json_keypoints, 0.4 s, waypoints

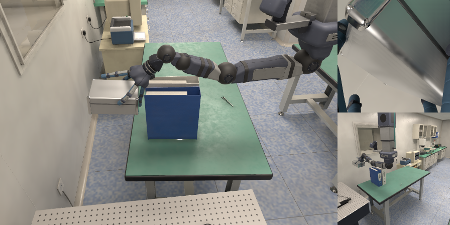R 760 -165 444, 74 -16 -65, 21 98 0, 135, tips 0 -77 148, 103 0 139, 0 74 147, -100 0 140. Base. Camera 826 725 1049, -23 -74 -64, -95 30 0
{"arm": {"points": [671.1, -145.3, 521.6, 744.1, -240.3, 444.0, 776.6, -89.1, 443.7], "thumb": [0.0, -76.6, 147.9], "index": [102.8, 0.4, 138.8], "middle": [-0.1, 74.0, 147.5], "ring": [-100.5, -0.1, 140.4]}, "base": [0.0, 0.0, 0.000]}

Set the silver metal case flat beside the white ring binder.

{"arm": {"points": [671.1, -147.1, 524.6, 747.2, -233.8, 447.4, 775.1, -96.9, 447.5], "thumb": [1.0, -50.4, 151.1], "index": [100.2, 0.1, 140.5], "middle": [-5.2, 16.8, 140.9], "ring": [-101.2, -0.1, 139.7]}, "base": [-61.3, -103.5, -0.046]}
